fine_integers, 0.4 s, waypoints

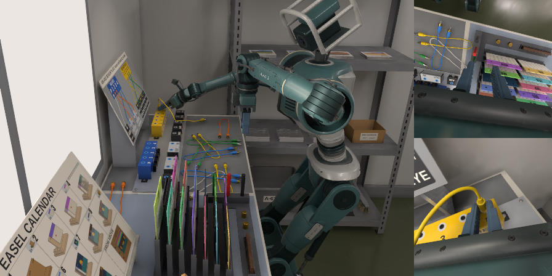R 672 -507 83, 84 -19 -51, -21 -98 1, 14. L 309 254 300, 0 0 -100, 0 100 0, 32. Base. Camera 427 1469 807, 0 -91 -41, -100 -1 2
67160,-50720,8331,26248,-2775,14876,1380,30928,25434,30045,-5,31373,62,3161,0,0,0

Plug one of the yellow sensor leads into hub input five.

67253,-50813,8190,26248,-2779,14841,2680,30915,25413,30062,-4,31415,3,3161,-53,18,-5
